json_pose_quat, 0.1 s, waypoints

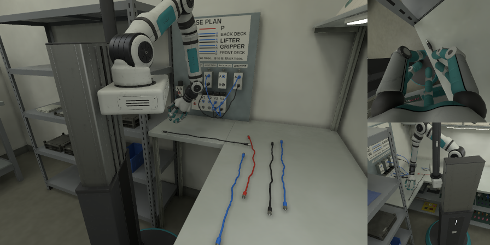R 169 426 104, -55 19 -82, 77 -28 -58, 31, tips 0 -24 146, 23 -7 145, 14 19 145, -14 19 145, -22 -7 145. Base. Camera 224 -713 530, 1 93 -37, 100 -2 -2
{"arm": {"position": [0.169, 0.426, 0.104], "rotation": [0.245, -0.781, -0.547, 0.178], "gripper": 0.031, "thumb": [0.000, -0.024, 0.146], "index": [0.023, -0.007, 0.145], "middle": [0.014, 0.019, 0.145], "ring": [-0.014, 0.019, 0.145], "little": [-0.022, -0.007, 0.145]}, "base": [0.000, 0.000, 0.000]}

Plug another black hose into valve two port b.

{"arm": {"position": [0.156, 0.430, 0.088], "rotation": [0.247, -0.775, -0.554, 0.177], "gripper": 0.033, "thumb": [0.000, -0.025, 0.147], "index": [0.024, -0.008, 0.146], "middle": [0.014, 0.020, 0.146], "ring": [-0.015, 0.020, 0.147], "little": [-0.024, -0.008, 0.147]}, "base": [0.000, 0.000, -0.001]}
